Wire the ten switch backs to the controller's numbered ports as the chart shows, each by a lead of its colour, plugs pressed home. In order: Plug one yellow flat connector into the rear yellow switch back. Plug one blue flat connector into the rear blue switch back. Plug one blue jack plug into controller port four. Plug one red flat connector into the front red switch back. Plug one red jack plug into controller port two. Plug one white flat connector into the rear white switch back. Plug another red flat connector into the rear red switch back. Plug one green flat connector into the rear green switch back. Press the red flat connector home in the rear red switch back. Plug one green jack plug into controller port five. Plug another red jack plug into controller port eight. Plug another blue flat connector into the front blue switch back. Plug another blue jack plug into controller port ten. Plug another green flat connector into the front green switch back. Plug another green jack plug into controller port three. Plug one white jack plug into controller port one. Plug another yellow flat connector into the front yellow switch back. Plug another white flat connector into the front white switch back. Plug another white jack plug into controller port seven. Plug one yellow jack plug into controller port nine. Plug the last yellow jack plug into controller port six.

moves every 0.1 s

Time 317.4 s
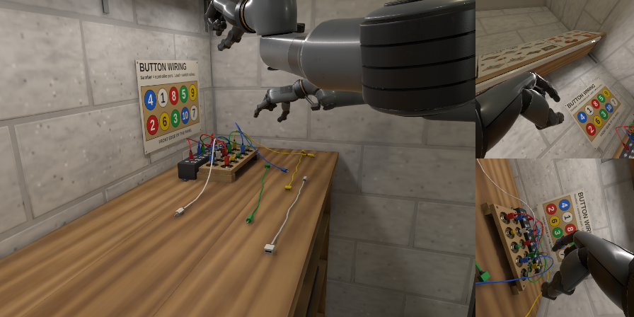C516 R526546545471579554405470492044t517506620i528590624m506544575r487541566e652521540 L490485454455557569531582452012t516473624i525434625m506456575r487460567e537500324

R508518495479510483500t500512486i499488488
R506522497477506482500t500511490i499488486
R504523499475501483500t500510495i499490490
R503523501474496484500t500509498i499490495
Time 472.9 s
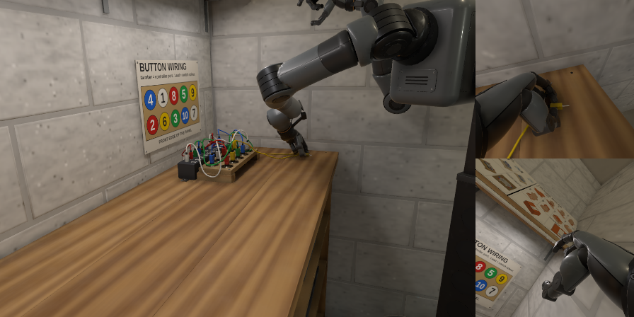C516 R562457573425557533448418522043t517506619i527587620m506544575r487540567e643532555 L568590579543588480475490404000t516466607i525444609m506456564r486458557e525513484

L490466500500497502500e488477493
L485458499499495504500
L478452499499493505500
L474450498499492506500
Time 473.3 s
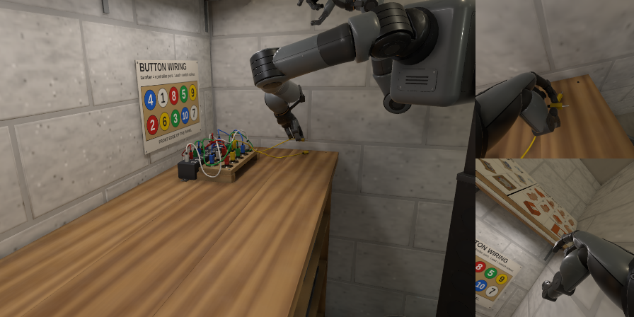C516 R562457573424557533448418522043t517506619i527587620m506544575r487540567e643532555 L561573579539590482483489402000t515466607i525444609m506455564r486457556e519502479

L470449498499490507500
L469452498499489508500
L466462498499486510500
L462471498500483512500
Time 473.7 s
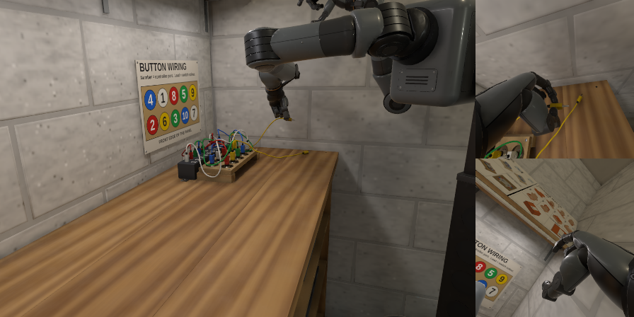C516 R562457573424557533448418522043t517506619i527587620m506544575r487540567e643532555 L547553578530595488502487401000t515466607i525444609m506455564r486457556e515490472

L460483498502480514500
L457491497502478516500e498491490
L456497497501477517500e499494495
L455498498501476518500
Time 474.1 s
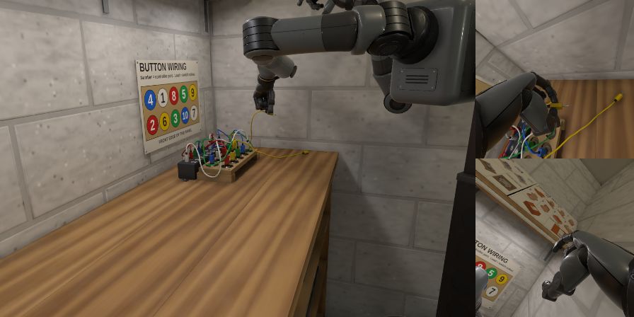C516 R562456573424557533448418522043t517506619i527587620m506544575r487540567e644532555 L530548578513599496531492405000t515466607i525444609m506455564r486457556e514485468

L455499499499475518500
L455499499497475518500
L454500500495475518500
L455500500493476517500
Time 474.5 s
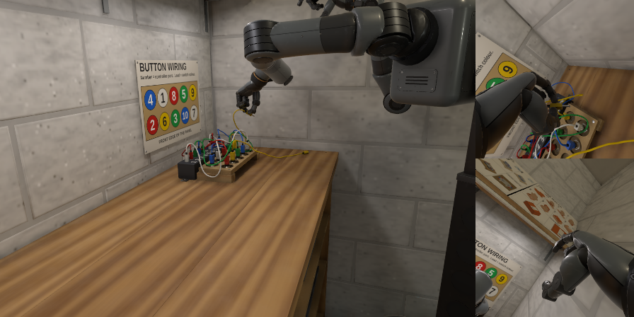C516 R562457573425557533448418522043t517506619i527587620m506544575r487540567e643532555 L506547577486599492568504427000t515466607i525444609m506455564r486457556e515487473

L455500501491476517500
L456503501490477515500e513506538
L459508501491480513500e515507537
L463515502492484510500e517509534
